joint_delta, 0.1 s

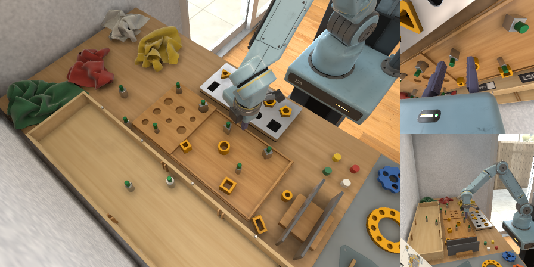R joints 14 31 14 103 -24 55 3, 557 -40 88, 0 0 -100, 25 97 0, 41. Torso joints 454. Base. Camera 918 157 737, -35 -36 -87, -68 73 -3

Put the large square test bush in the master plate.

R465554511398467561451500 B500500500
